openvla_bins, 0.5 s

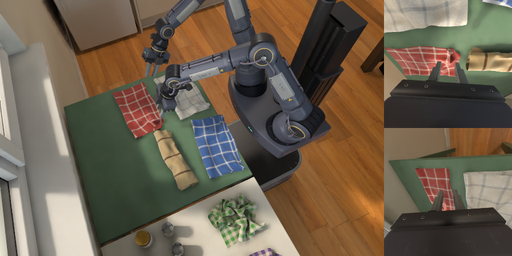R -191 -248 1258, -35 73 59, 82 -6 57, 24. L -132 -74 1162, -32 50 81, 32 86 -40, 34. Base. Camera 1867, -3 -48 -88

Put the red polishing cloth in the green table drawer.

127 129 126 127 136 133 56 129 129 125 129 130 131 78 128 128 128
